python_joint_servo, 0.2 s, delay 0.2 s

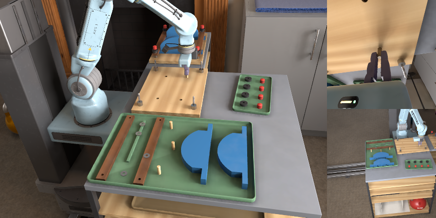R joints -3 18 20 115 -23 56 11, 459 137 48, 0 0 -100, -1 100 0, 8. Torso joints 240. Base. Camera 638 -971 654, -21 79 -58, 98 21 -6
arm.servo_j([-0.051, 0.310, 0.342, 2.008, -0.402, 0.986, 0.194])
arm.gripper.move(0.008)
torso.move(0.240)
base.move(0.000, 0.000, 0.000)

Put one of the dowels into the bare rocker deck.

arm.servo_j([-0.055, 0.322, 0.339, 2.016, -0.401, 0.963, 0.205])
arm.gripper.move(0.000)
